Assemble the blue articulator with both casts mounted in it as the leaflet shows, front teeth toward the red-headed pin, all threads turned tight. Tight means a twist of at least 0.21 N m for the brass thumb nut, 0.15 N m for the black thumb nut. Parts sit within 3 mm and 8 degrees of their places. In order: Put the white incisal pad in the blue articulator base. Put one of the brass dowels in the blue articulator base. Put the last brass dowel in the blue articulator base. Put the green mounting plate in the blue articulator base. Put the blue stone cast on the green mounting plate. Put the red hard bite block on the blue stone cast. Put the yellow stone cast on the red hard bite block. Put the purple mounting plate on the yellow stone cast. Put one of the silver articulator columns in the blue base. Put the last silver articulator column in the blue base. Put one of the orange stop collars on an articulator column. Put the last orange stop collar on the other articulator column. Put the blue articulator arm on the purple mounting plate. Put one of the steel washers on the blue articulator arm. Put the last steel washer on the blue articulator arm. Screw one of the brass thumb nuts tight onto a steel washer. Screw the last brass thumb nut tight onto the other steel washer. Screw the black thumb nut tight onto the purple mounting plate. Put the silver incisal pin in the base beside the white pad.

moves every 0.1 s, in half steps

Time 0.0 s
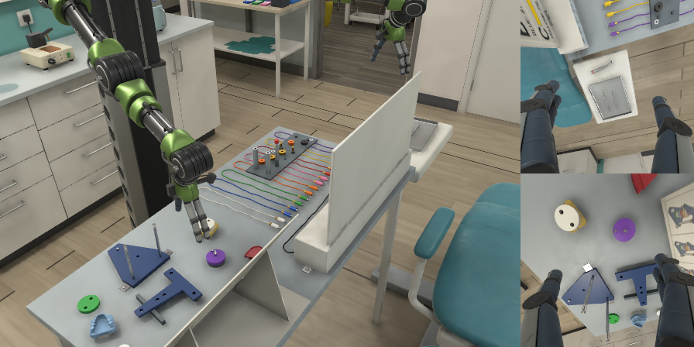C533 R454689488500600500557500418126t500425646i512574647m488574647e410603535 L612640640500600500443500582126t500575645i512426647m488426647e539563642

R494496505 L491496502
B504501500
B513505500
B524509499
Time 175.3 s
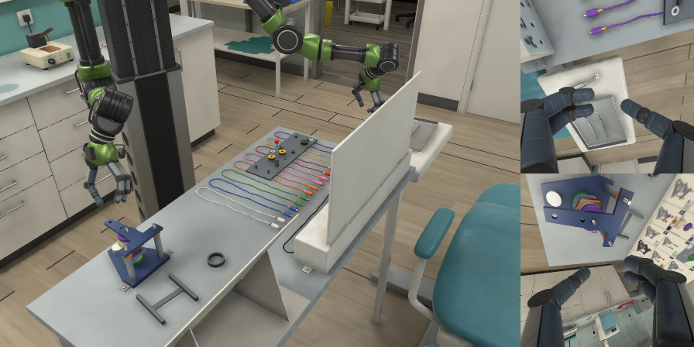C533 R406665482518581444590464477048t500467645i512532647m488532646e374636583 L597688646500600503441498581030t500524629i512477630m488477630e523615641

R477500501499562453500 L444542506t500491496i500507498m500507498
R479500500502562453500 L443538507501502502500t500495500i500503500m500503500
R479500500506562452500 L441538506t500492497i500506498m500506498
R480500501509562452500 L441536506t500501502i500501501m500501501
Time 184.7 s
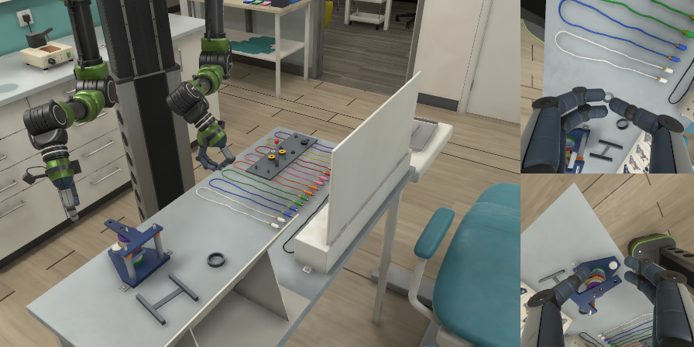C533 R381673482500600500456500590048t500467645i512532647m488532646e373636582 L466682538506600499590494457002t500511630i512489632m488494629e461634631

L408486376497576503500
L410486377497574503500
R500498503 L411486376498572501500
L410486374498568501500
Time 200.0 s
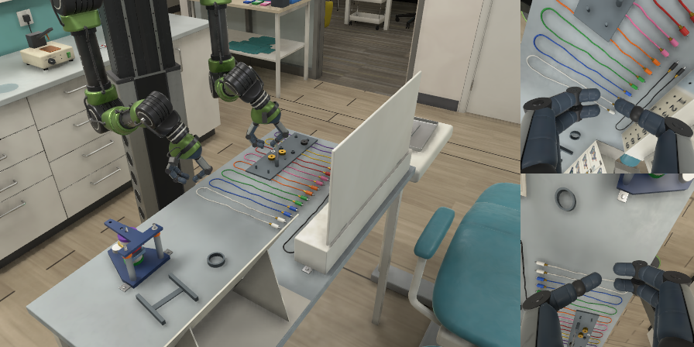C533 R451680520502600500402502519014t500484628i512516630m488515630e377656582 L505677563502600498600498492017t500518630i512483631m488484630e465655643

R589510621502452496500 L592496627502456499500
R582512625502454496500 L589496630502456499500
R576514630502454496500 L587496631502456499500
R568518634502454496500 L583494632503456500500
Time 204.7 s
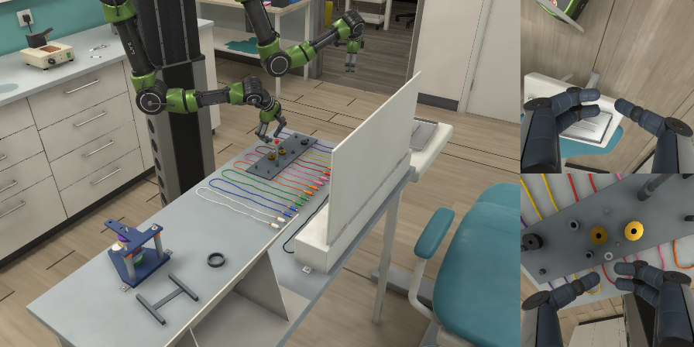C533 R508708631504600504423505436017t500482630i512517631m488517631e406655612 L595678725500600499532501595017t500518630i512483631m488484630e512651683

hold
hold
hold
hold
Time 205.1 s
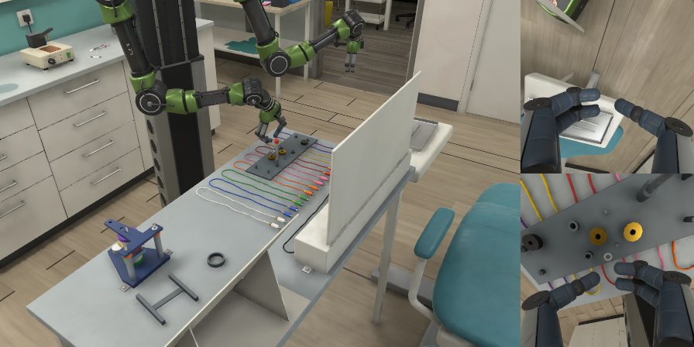C533 R509709631504600504423505436017t500482630i512517631m488517631e407654612 L595679726500600499532501595017t500518630i512483631m488484630e512650683

hold
hold
hold
hold
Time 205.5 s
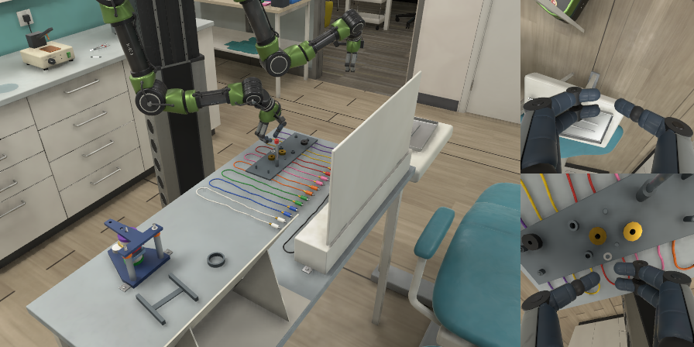C533 R509708631504600504423506436017t500482630i512517631m488517631e406655612 L595678725500600500532500595017t500518630i512483631m488484630e512651683

R498500501
hold
R497512500
R494528500
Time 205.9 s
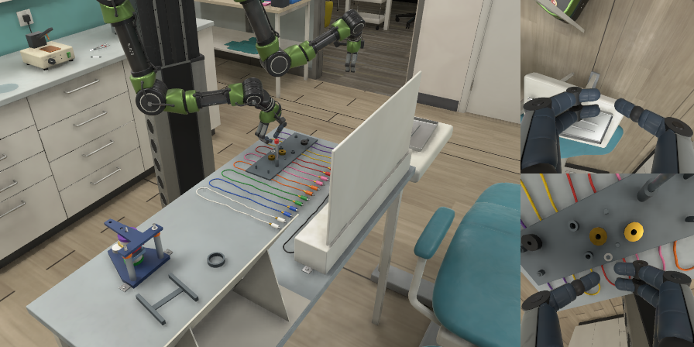C533 R509710631504600504423505436017t500482630i512517631m488517631e407655612 L595679726500600499532501595017t500518630i512483631m488484630e512651683

R492544497
R493550498
R494550500
R497544500
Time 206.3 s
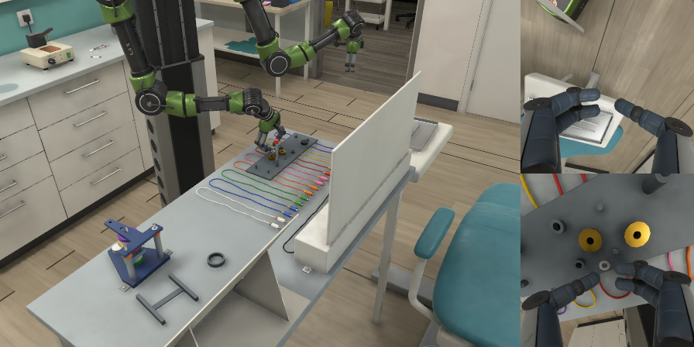C533 R508719631504600504423505436017t500482630i512517631m488517631e406655612 L595678725500600499532501595017t500518630i512483631m488484630e512651683

R498530501
R497514500
hold
Rt500502500i500498500m500498500
Rt500505500i500495500m500495500
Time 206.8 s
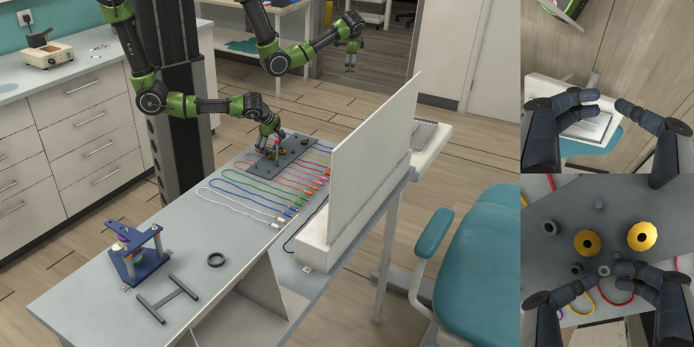C533 R508721631504600504423506436017t500482630i512516630m488517631e407654612 L595678726500600499532501595017t500518630i512483631m488484630e512651683

hold
Rt500505500i500495500m500495500
Rt500505500i500495500m500495500
Rt500505500i500495500m500495500
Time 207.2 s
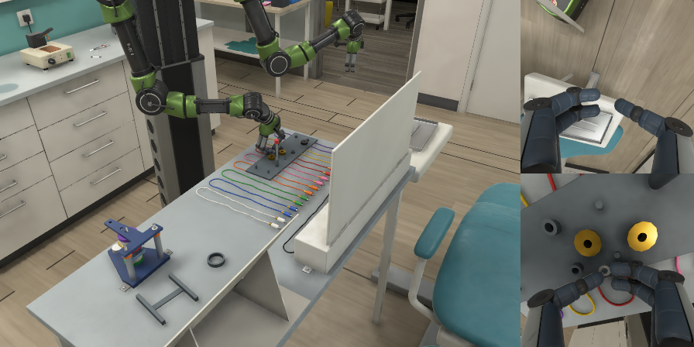C533 R508721631504600504423506436006t500488630i512511631m488511631e407654612 L595679726500600499532501595017t500518630i512483631m488484630e512651683

Rt500505500i500495500m500495500
Rt500500499i500500499m500495500
Rt500503498i500498498m500500499
Rt500504496i500496497m500500498
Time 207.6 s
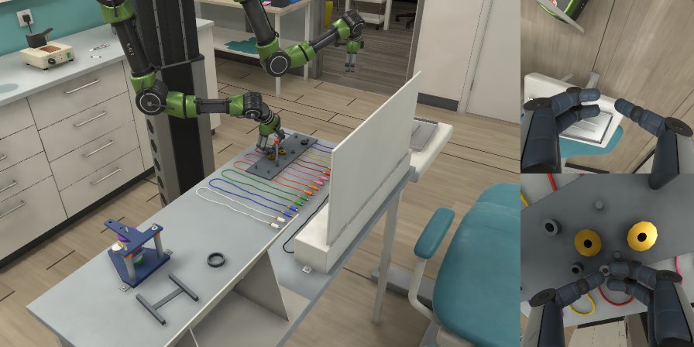C533 R508721631504600504423506436003t500488630i512511631m488506631e407655612 L595678726500600499532501595017t500518630i512483631m488484630e512651683

Rt500504498
hold
hold
R496482498
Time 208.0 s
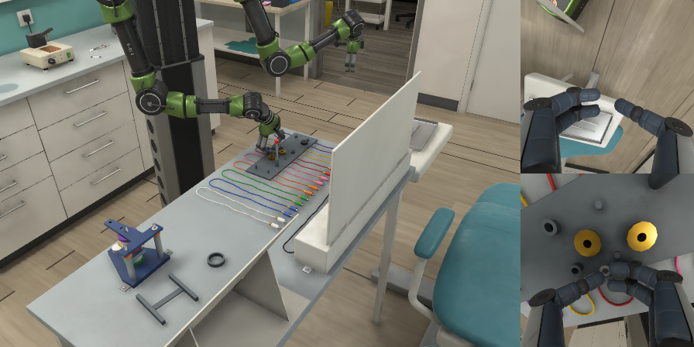C533 R508721631504600504423505436003t500488629i512511631m488506629e407655612 L595678726500600499532501595017t500518630i512483631m488484630e512651683

R493462495
R487444479
R477440462500502500500
R461442433500504500500
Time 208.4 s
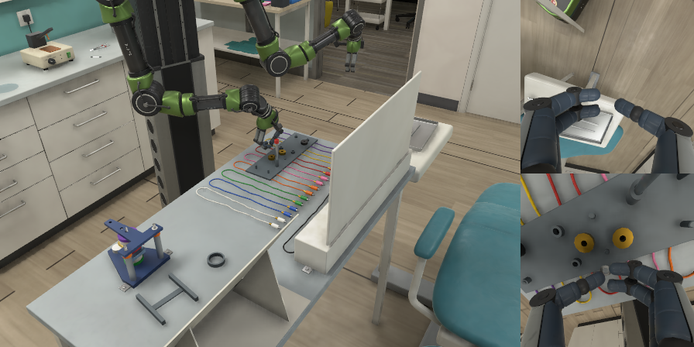C533 R505712626504600504423506437003t500489630i512511631m488506629e404655611 L595679726500600499532501595017t500518630i512483631m488484630e512651683

R446450410
R434458388500504500500
R429466379498504501500
R427472373498506501500
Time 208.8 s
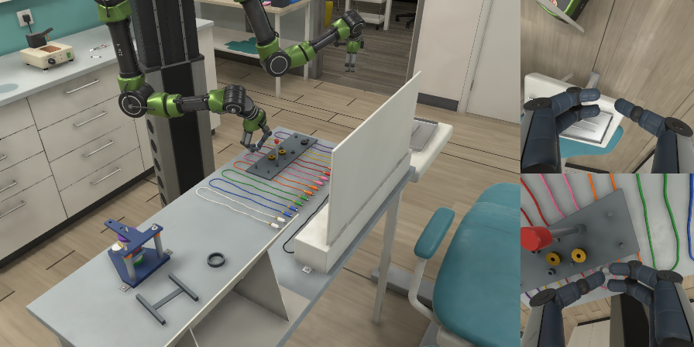C533 R494705606504600504421506439003t500489630i512511631m488506629e394656611 L595678725500600499532501595017t500518630i512483631m488484630e512651683

R427474373498506501500
R426476371498506501500
R426474371498506501500
R426476371498506501500
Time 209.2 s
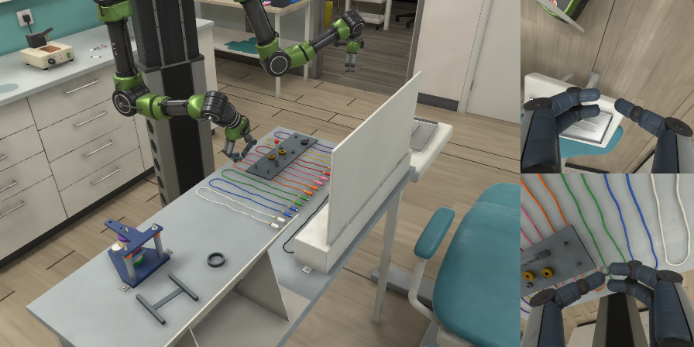C533 R482701586505600504419506442003t500489630i512511631m488506629e389656612 L595678726500600499532501595017t500518630i512483631m488484630e512650683

R427474370498506501500
R427474370498506501500
R426474368498506501500
R424474370498506501500
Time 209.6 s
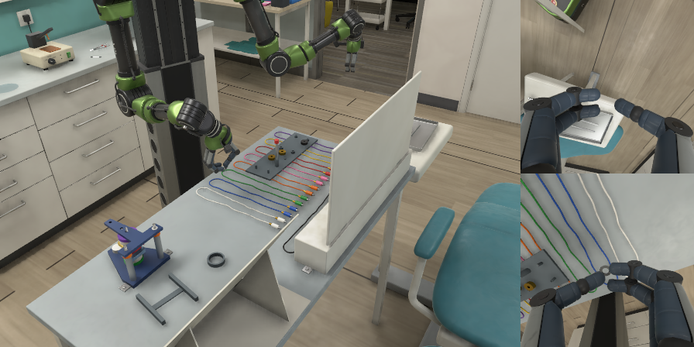C533 R468696559505600504417506445003t500489630i512511631m488506629e392656611 L595678726500600499532501595017t500518630i512483631m488484630e512650683

R424474370498508501500
R426474371498508501500
R427476370498508501500
R426474368498506501500
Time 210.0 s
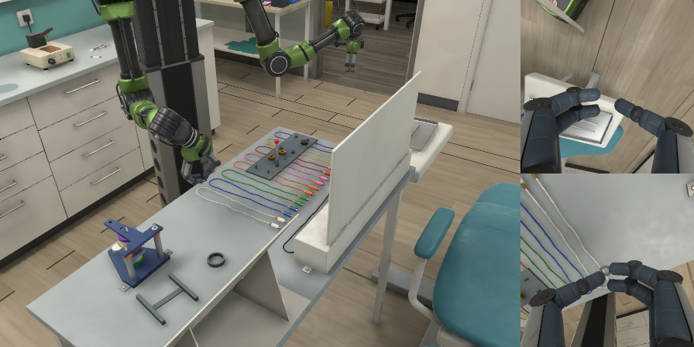C533 R454691536506600503414507449003t500489630i512511631m488506629e397655602 L595678726500600499532501595017t500518630i512483631m488484630e512650683

R426474368496506501500
R424474370492506499500
R426474371489506496500
R426472371489506496500
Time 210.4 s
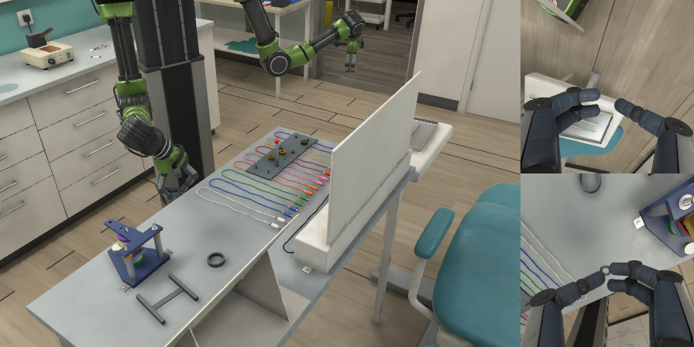C533 R441687513507600499412506452003t500489630i512511631m488506629e399652588 L595678725500600499532501595017t500518630i512483631m488484630e512650683

R426472371490506498500
R426474371493506501500
R426474371496506501500
R427474373497506503500
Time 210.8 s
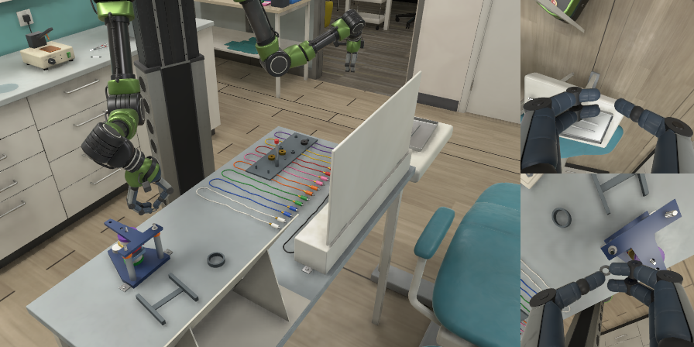C533 R428682489508600495411505455003t500489630i512511631m488506629e397646570 L595678725500600499532501595017t500518630i512483631m488484630e512650683

R428474377500506503500
R438482395505504503500
R452492417511502504500
R466508442511502504500
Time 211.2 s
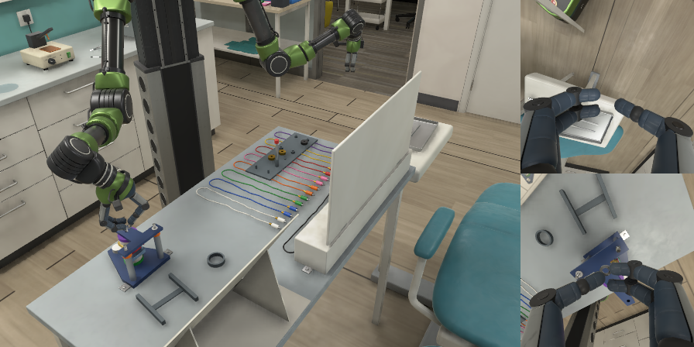C533 R417680471506600500410505457003t500489630i512511631m488506629e394634551 L595678725500600499532501595017t500518630i512483631m488484630e512650683

R474522461
R484534479
R492536491500500500500
R497526500
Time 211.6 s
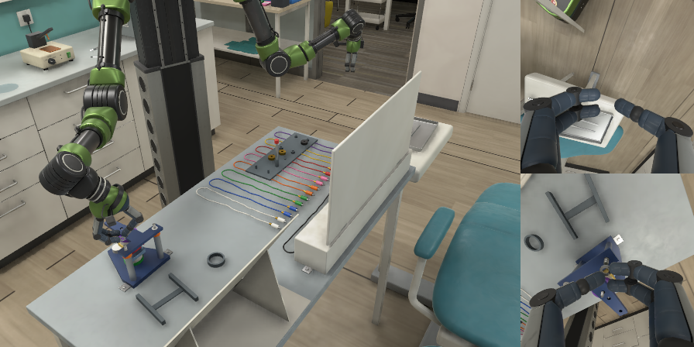C533 R415686466505600502409506458003t500489630i512511631m488506629e393628544 L595678725500600499532501595017t500518630i512483631m488484630e512650683

R498512501
hold
hold
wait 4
R498500501
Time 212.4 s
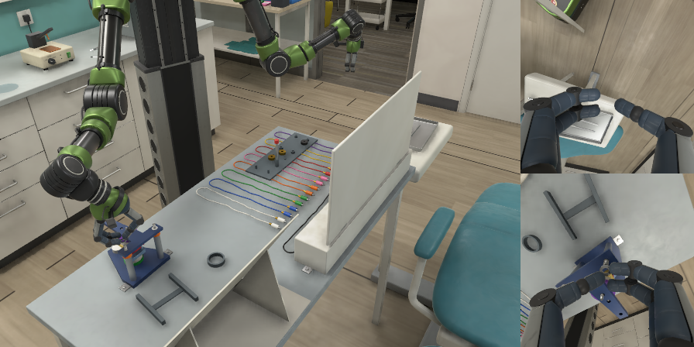C533 R415687467505600502409506458003t500489630i512511631m488506629e393628544 L595678725500600500532500595017t500518630i512483631m488484630e512650683

R500504503
R500508503
R500510503
R501510502
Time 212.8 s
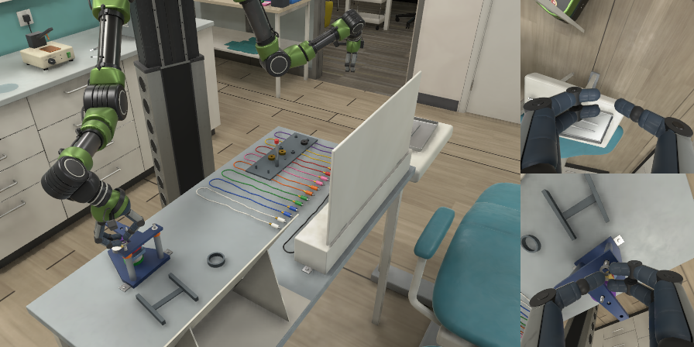C533 R415688467505600502409506458003t500489630i512511631m488506629e393628544 L595678725500600500532500595017t500518630i512483631m488484630e512650683

R501510502
R500508503
R497506503501500502500
R497504503
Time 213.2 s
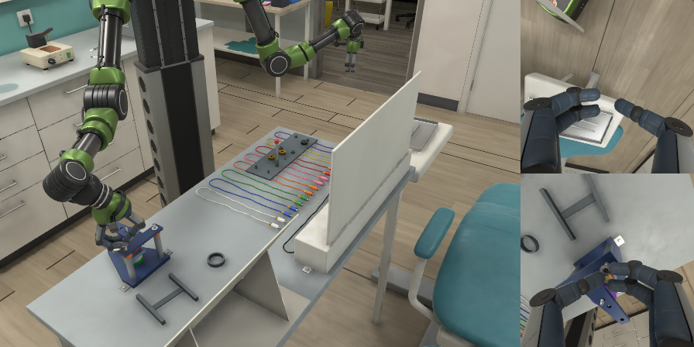C533 R415690467505600503409505458003t500489630i512511631m488506629e394628544 L595678725500600500532500595017t500518630i512483631m488484630e512650683

R498502501
R500504503
R498508501
R498510501
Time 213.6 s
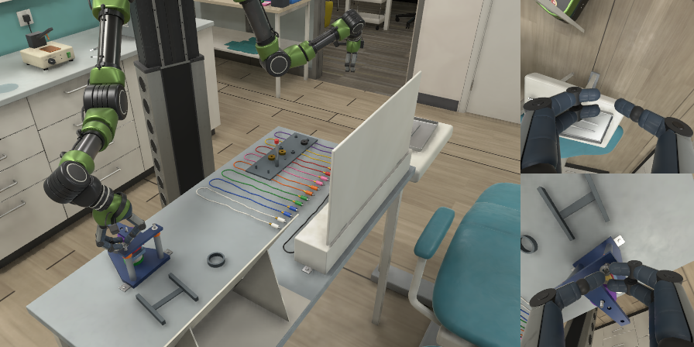C533 R415691467504600503409505458003t500489630i512511631m488506629e394628544 L595678725500600500532500595017t500518630i512483631m488484630e512650683

R498510501
R498510501
R498510501
R498508501
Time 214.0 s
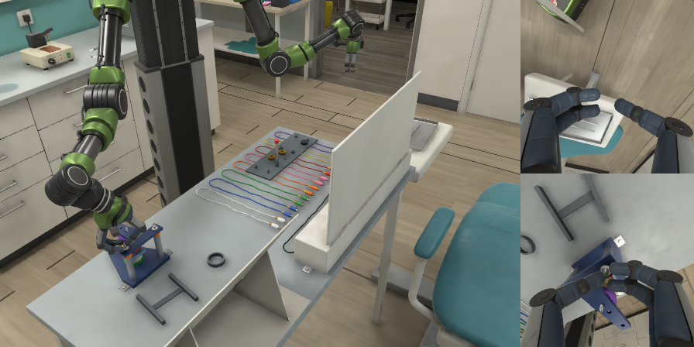C533 R415693467504600503409505458003t500489629i512511631m488506629e394627543 L595678726500600499532501595017t500518630i512483631m488484630e512650683

R498506501
hold
hold
hold
Rt500502499i500496498
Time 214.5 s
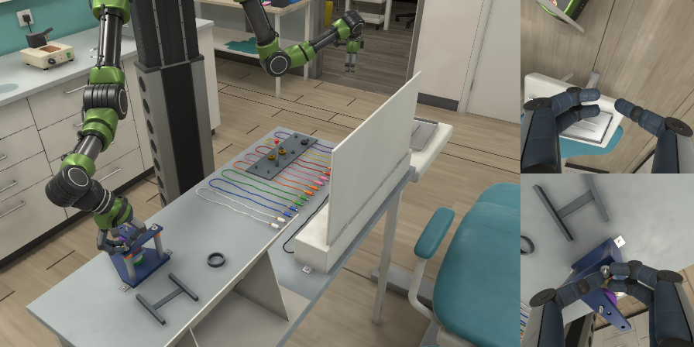C533 R415694467504600503409505458003t500489629i512511631m488506629e394627543 L595678725500600499532501595017t500518630i512483631m488484630e512650683

Rt500501500i500499499
Rt500499500i500501500m500501500
R498498501t500498500i500502500m500502500
R498488501t500496500i500504500m500504500
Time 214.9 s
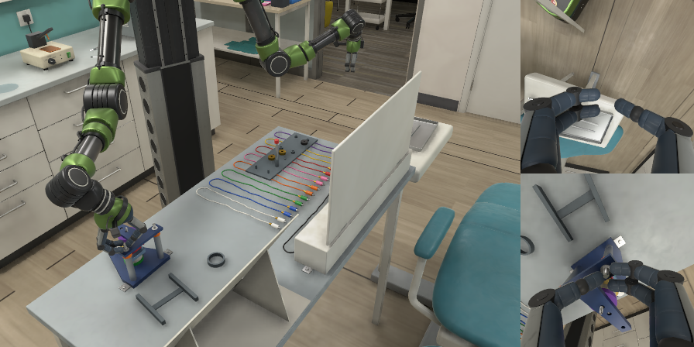C533 R415694467504600503409505458005t500487630i512512631m488508629e394627543 L595678725500600500532500595017t500518630i512483631m488484630e512650683

R498476501t500495500i500505500m500505500
R498466501m500507501
R497462503t500497500
R497472503m500505502
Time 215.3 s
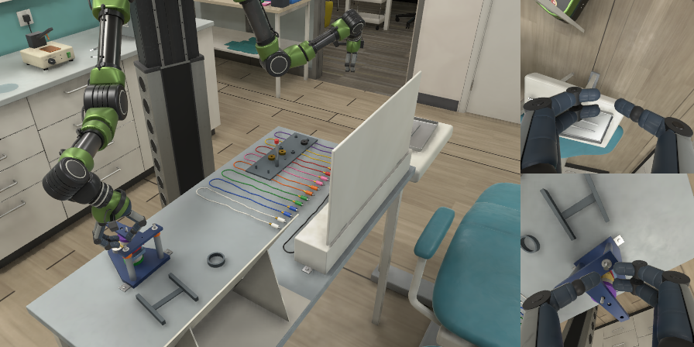C533 R415688467504600503409505458015t500483630i512516631m488514630e394628544 L595678725500600500532500595017t500518630i512483631m488484630e512650683

Rm500503501
R500496503
hold
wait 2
Rt500493507i500507506m500507507
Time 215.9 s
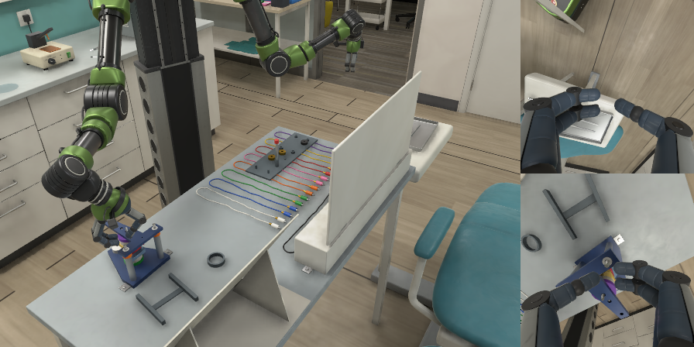C533 R415687467504600503409505458017t500482630i512517631m488516631e394628544 L595678725500600500532500595017t500518630i512483631m488484630e512650683

Rt500475516i500524515m500524516
Rt500455517i500544517m500545517
Rt500454510i500549509m500550509
hold
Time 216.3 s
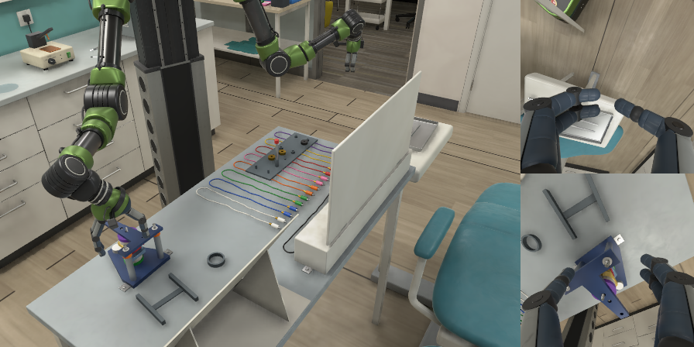C533 R415687467504600503409505458109t500437648i512562649m488563649e394628544 L595678725500600500532500595017t500518630i512483631m488484630e512650683

Rt500482497i500519497
Rt500492498
Rm500502499
R498496501t500499500i500500501m500500499
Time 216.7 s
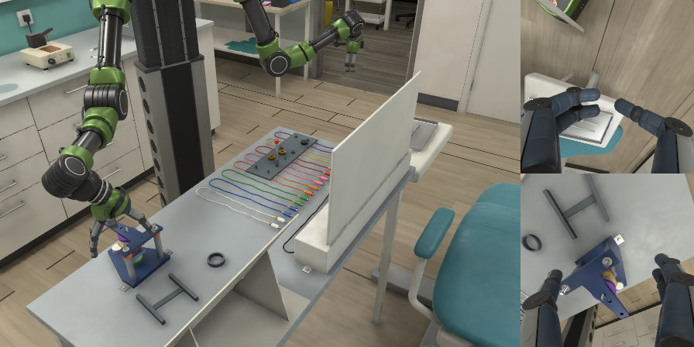C533 R415687467504600503409505458126t500425646i512574646m488573647e394628544 L595678725500600500532500595017t500518630i512483631m488484630e512650683

R501482507497498500500i500499500
R506466513494498500500t500504500i500495500m500496500
R514460528490498498500t500512500i500488500m500488500
R521462540486498496500i500489500m500487501
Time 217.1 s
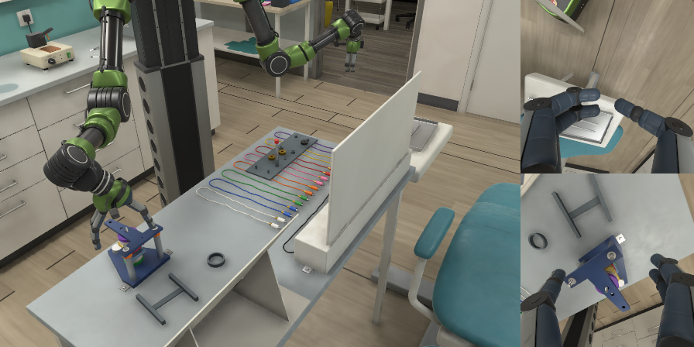C533 R417682469505600499410504457116t500433646i512566647m488565647e394631548 L595678725500600500532500595017t500518630i512483631m488484630e512650683

R531472558480496496500t500510500i500489500m500488500
R540480574478496496500t500510500i500489500m500489500
R554492596483494496500t500510500i500489500m500489500
R567500614492492497500t500510500i500489500m500489500
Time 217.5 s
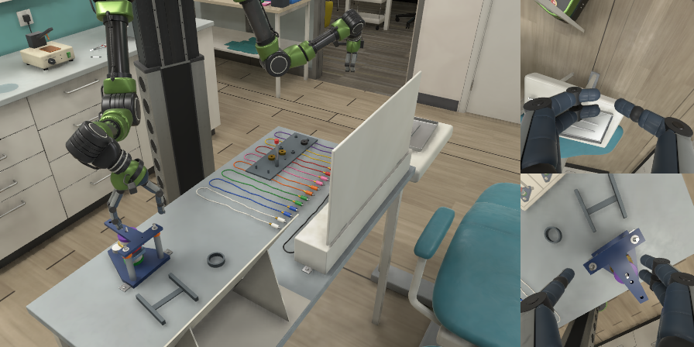C533 R425678483508599487411501454090t500445646i512553647m488552647e396643564 L595678726500600500532500595017t500518630i512483631m488484630e512651683

R573506624500490497500t500510500i500489500m500489500
R576508627503490497500t500510500i500489500m500489500
R576510627504490499500t500510500i500489500m500488500
R576510627504490499500t500510500i500488500m500488500
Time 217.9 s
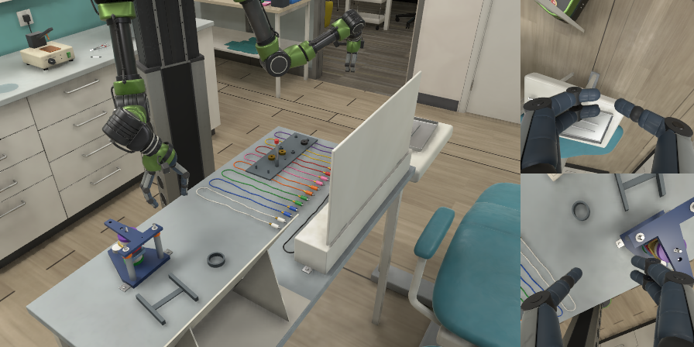C533 R440680506509599488414501448066t500456646i512540647m488539647e399651581 L595678726500600500532500595017t500518630i512483631m488484630e512650683

R576510627508490501500t500511500i500488500m500488500
R576508627513488502500t500512500i500488500m500488500
R576510627517488507500t500512500i500495500m500494500
R576510625516488510500t500506500i500494500m500495500 L497498500
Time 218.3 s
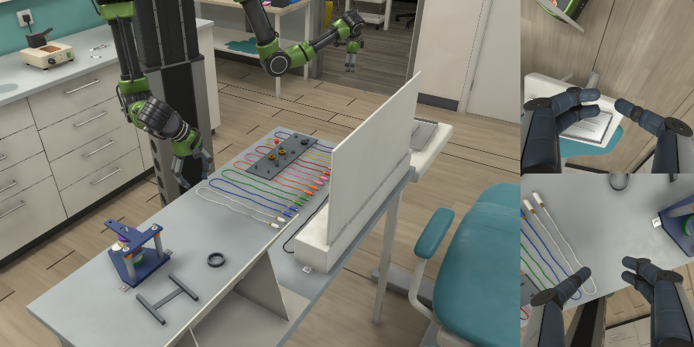C533 R454682529506600495418502443042t500470646i512529647m488527647e399654594 L595678726500600500532500595017t500518630i512483631m488484630e512650683

R576510625513488509500t500503499i500499499m500499499
R576508625509488508500t500504498i500495499m500495499
R576510627507488505500t500503500i500498500m500499500
R574510629504488502500t500504500i500497500m500498500
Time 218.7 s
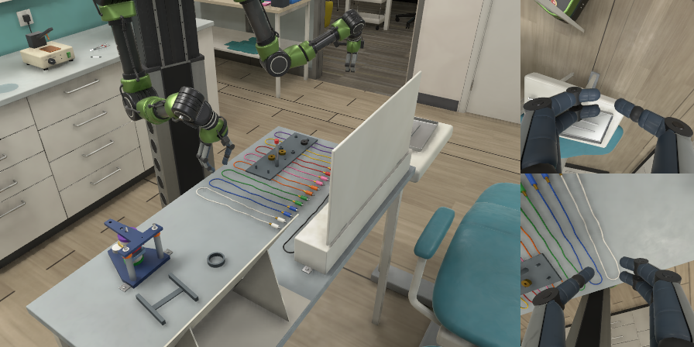C533 R469684552501600501422501437035t500473645i512526646m488525646e400655601 L595678725500600500532500595017t500518630i512483631m488484630e512651683

R576510627502490499500t500505499i500496499m500497499
R576508627500490500500t500501500i500499500m500501500
R576508627500490500500t500499500i500501500m500501500
R576512627500488500500
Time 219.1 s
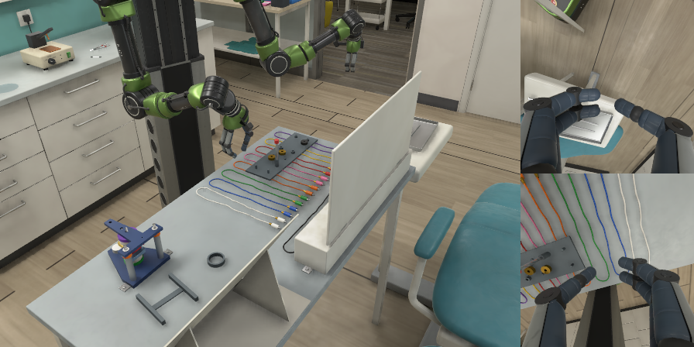C533 R483685576500600500427500432032t500475645i512524646m488524646e399655606 L595678726500600500532500595017t500518630i512483631m488484630e512651683

R576516627502488499500
R576520625502490499500
R575530623502492499500
R574538619500492497500
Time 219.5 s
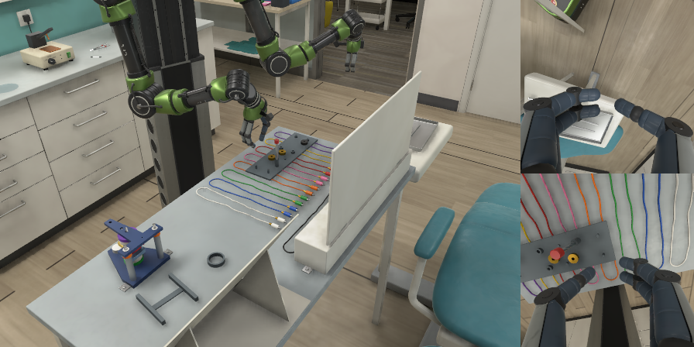C533 R497690598499600500431500427033t500474645i512525646m488525646e404655607 L595678726500600500532500595017t500518630i512483631m488484630e512651683

R565552608500492497500
R554564590500492497500
R538576565
R527580543502496499500
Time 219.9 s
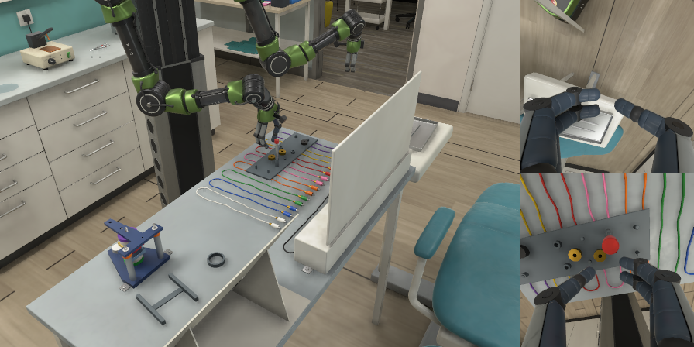C533 R507702614499600500435499424033t500474645i512525646m488525646e409654609 L595679726500600499532501595017t500518630i512483631m488484630e512651683

R513572521
R505558509
R498534501
hold
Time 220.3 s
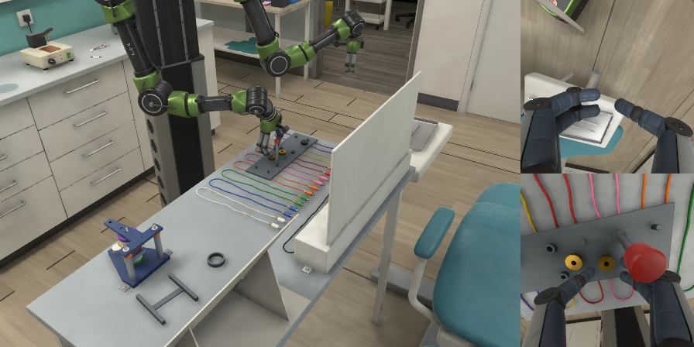C533 R508711615500600500435500424033t500474645i512525646m488525646e411654609 L595678725500600499532501595017t500518630i512483631m488484630e512651683

R497502500499500498500
hold
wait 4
R499500498
hold
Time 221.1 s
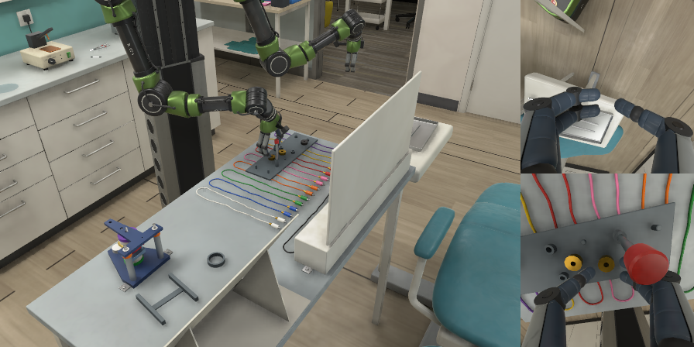C533 R508712615500600500435500424033t500474645i512525646m488525646e410654609 L595678726500600499532501595017t500518630i512483631m488484630e512651683

hold
R497498500
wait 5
R497512503
R498524504
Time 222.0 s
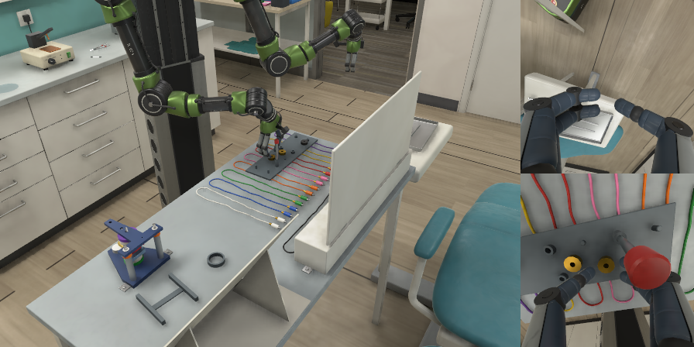C533 R508713615500600500435500424033t500474645i512525646m488525646e410654609 L595678726500600499532501595017t500518630i512483631m488484630e512651683

R498530504
R500526503t500504500i500497500m500497500
R498516501i500496500m500496500
Rt500504500i500496500
